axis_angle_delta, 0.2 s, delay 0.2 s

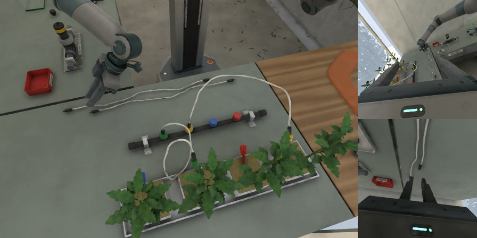R 543 -644 75, -1 -68 -74, 100 -2 0, 27. L 564 40 355, 6 -98 -19, -95 0 -31, 128. Camera 1051 -489 676, -47 17 -87, 33 94 1

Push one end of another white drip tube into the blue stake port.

right position: 0.3 -0.3 -1.6; rotation: -0.97 0.12 -0.20 2.5
left position: 0.0 0.0 0.0; rotation: -0.73 -0.65 -0.20 0.1
